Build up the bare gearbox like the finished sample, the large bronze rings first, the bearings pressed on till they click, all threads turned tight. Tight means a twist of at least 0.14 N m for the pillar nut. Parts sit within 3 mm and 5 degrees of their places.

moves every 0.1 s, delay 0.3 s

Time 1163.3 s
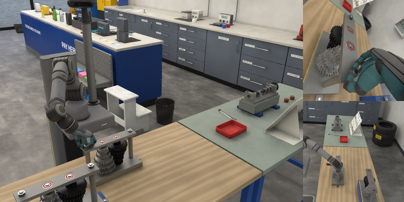C524 R427682528500600500600500500008t515524590i515552591m506537558e391606597

R497501501500554501500m500500498
R498502501500546500500m500500498
R498502501500541500500t501503499m500500498
R498502502500539500500m500501498
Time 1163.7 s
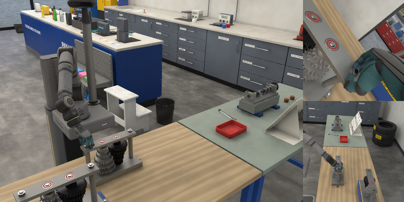C524 R427682528500600501571500430008t514525590i515553591m506537556e394598612

R498502502500538500500
R498502502500539500500e533504510
R498502502500544501500
R498501502500552502500
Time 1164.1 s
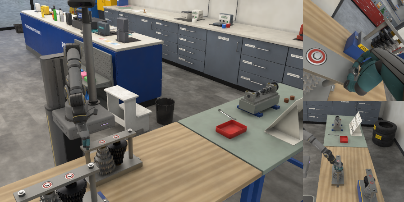C524 R427682528501600501525500403007t515525590i515554591m506537553e400596618

R498501502500558502500
R499501502500562501500
R500501502500563501500t499503499
R500501501500563501500
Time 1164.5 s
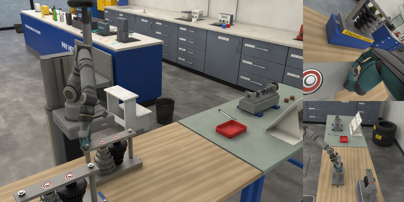C524 R427682528501600501472501404008t515526590i515554591m506538553e413599621

R501501501501563501500
R501501501501562500500
R501502501501557500500
R501502501501547500500
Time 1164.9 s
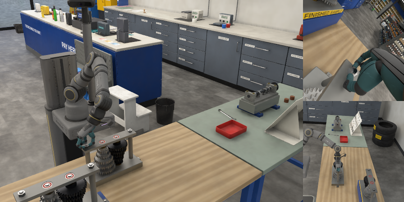C524 R427681528501600500413500451008t515525590i515552591m506538553e430610616

R500501501501533500500t500502499i500497499
R500500501t500501500i500500501
R500499501500506500500t500499500i500501500
Rt500498500i500502500
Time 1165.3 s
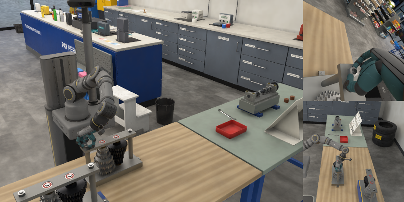C524 R427682528500600500402500520008t515525590i515552591m506538553e434625601

R500499500500494500500t500497500i500503500
R500499500500483499500t499497500i499503500
R499499500500469499500t499496500i499504500
R499499500500456500500t499498500i499504500m500499503
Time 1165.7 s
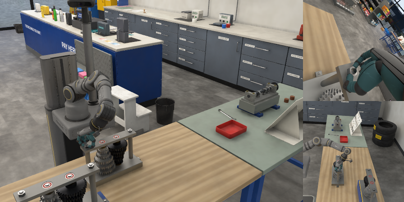C524 R427681529500600500406500534010t515523590i515553591m506538553e433628598

R499499500499447500500m500499504
R499499500499443500500m500500505
R499499500499442500500m500500505
R499500500500442500500m500500505
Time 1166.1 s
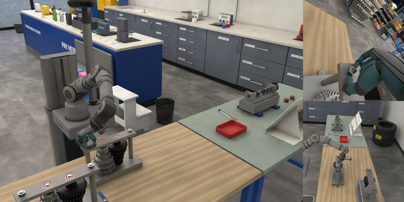C524 R427681528501600500400501503015t514519590i514557591m506538553e434621605

R500500500500442500500
R500500500500442500500m500500503
R500500500499444500500
R500500499499447499500
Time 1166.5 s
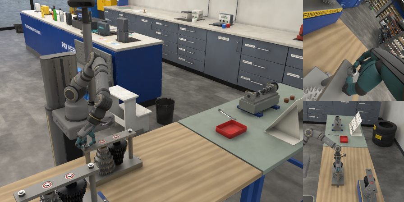C524 R427681528501600500423501436016t514520590i514559591m506537559e427607618

R500500499500452499500
R499500499500458499500
R499499499499466500500
R499499499499479499500i500501501
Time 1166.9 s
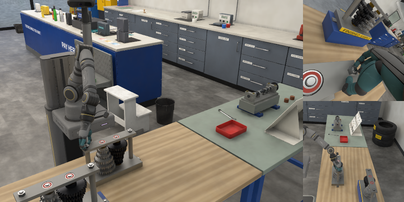C524 R427681529500600501483501402016t514520590i514559591m506537562e410598621

R500499499
hold
hold
hold
